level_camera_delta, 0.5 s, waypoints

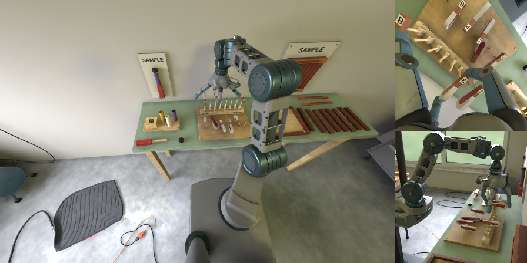R 110 515 585, -1 100 0, -100 -1 -8, 160, tips 0 -126 136, 26 0 160, 0 124 138, -83 0 159. Base. Camera 645, 0 82 57, 100 0 0

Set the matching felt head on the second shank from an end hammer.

R501503500501500500500t500500500i490500496m500502498r512500503 B500500500
